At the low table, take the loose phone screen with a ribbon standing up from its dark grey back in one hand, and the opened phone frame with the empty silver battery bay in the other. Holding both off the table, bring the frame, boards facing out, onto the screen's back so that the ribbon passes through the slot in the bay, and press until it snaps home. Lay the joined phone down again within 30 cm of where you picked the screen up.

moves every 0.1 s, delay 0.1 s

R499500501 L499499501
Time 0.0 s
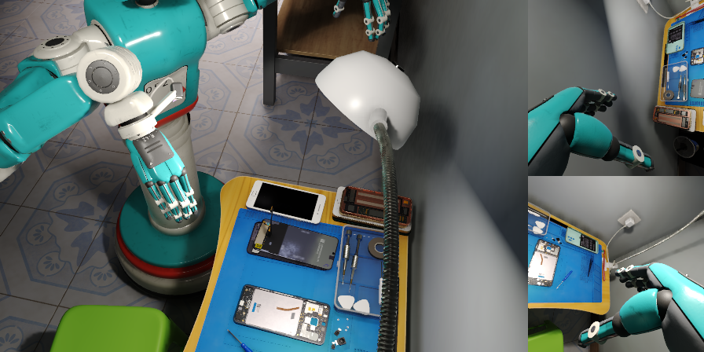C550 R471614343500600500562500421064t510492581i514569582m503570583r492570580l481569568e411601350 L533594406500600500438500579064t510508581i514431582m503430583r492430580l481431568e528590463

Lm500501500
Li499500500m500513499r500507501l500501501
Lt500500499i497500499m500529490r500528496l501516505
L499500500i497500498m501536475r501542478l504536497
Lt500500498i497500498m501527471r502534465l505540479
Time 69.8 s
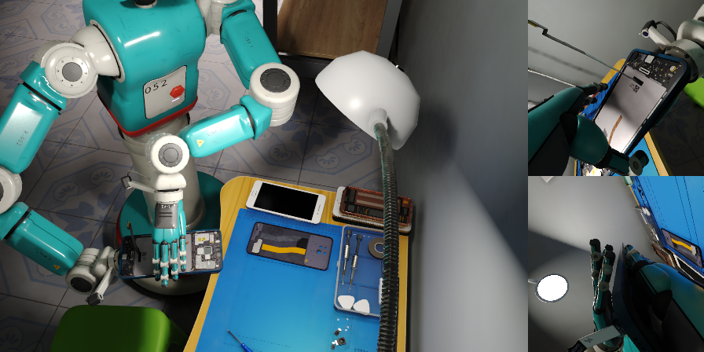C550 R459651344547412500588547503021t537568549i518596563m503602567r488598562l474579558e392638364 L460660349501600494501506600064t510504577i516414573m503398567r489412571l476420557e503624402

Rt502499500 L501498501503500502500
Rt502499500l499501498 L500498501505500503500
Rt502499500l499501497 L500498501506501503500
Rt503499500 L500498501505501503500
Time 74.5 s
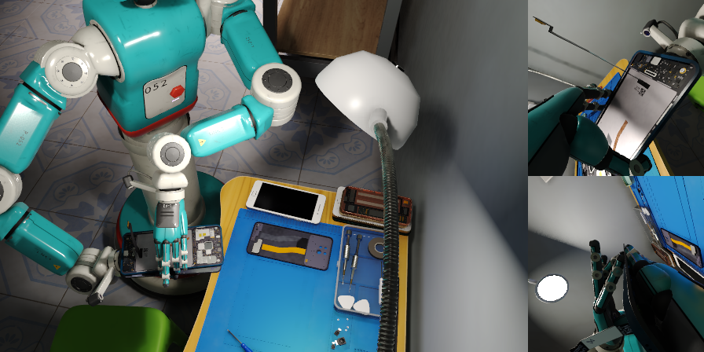C550 R459651344547412500588547504020t536569549i517596563m502602566r488596564l473581556e392638364 L461660349501600493501507600064t510508576i514424579m503398567r491428579l476420557e503624402

hold
Rm501498503 L500499501
Rt501499501m501497503 L500498500
L500498499
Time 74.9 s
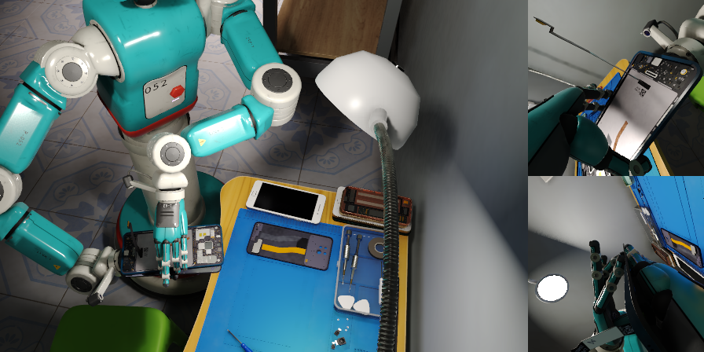C550 R459651344547412500588547504020t537569549i517596563m503602567r488596564l473581556e392638364 L461660349501600493501507600064t510508576i514424579m503398567r491429579l476420557e503624402

L500497499
Rm500500499 L499496499500500499500
L499494500499501499500
Rm499501499 L499492500498501499500
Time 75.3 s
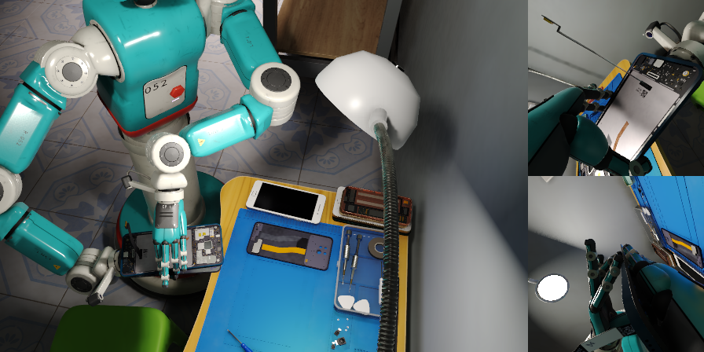C550 R459651344547411500588547504020t538568550i517596563m504600568r488596564l473581556e392638364 L460659348502600493501507600064t510509576i514425580m503398567r491429579l476420557e503623402

Rt499501499 L500491501497501499500
Rm499501500 L500490501496502498500
L500489501496502498500
L500489501496502498500
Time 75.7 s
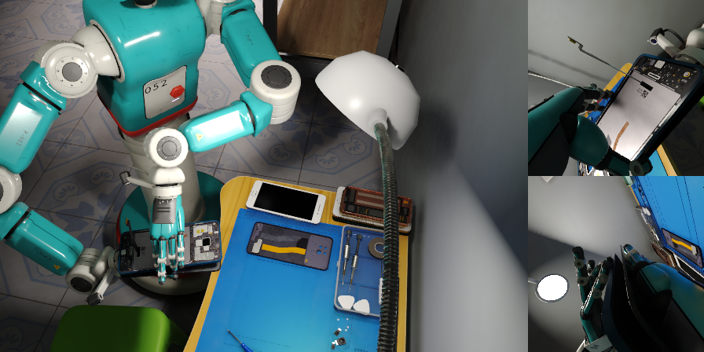C550 R459651344547412500588547503020t537569549i517596563m503602567r488596564l473581556e392638364 L460655347504599488503511599064t510509576i514425580m503398567r491429579l476420557e503621402

Rm500500499 L500491501496502498500
Rm500501499 L500494501
hold
hold
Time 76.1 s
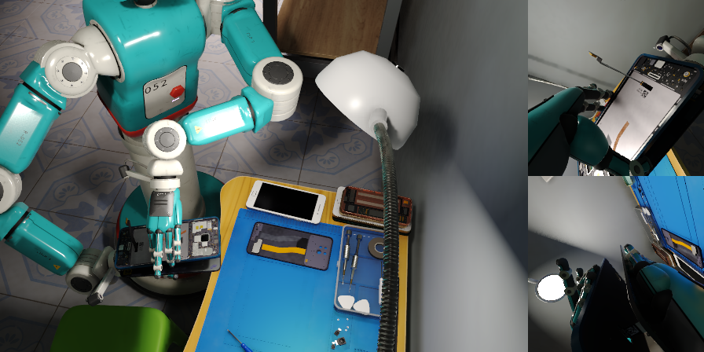C550 R459651344547412500588547504020t537569549i517596563m503601567r488596564l473581556e392638364 L460653347505599484506515599064t510509576i514425580m503398567r491429579l476420557e504620402

hold
L500504502499500502500
L500509502499501504500
L500511502499501504500
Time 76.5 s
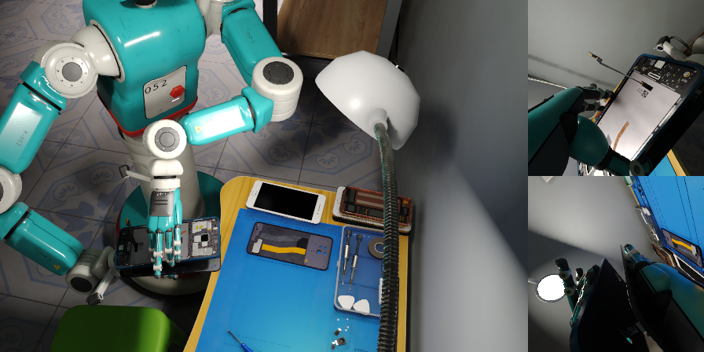C550 R459651344547412500588547504021t537569549i517596563m503602566r488596564l473581556e392638364 L460654347503599484506516599064t510509576i514425580m503398567r491430579l476420557e504622402

L500510502499501504500e502506503
L500508501e501504502
L501507501e500504501
Le500503500
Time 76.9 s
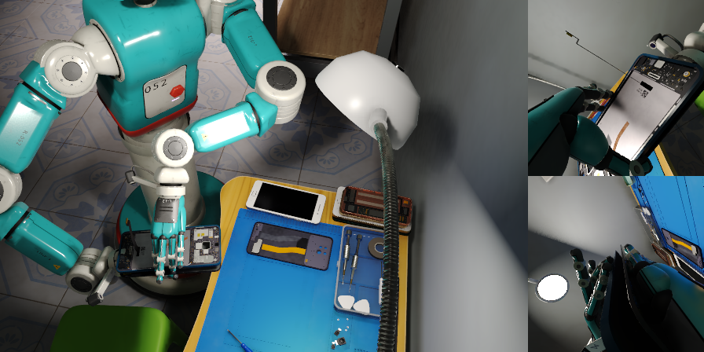C550 R459651344547412500588547504021t537569549i517596563m503602566r488596564l473581556e392638364 L460658347499599483506517598064t510509576i514425580m503398567r491430579l476420557e505624403

hold
hold
hold
L500500501499500500500
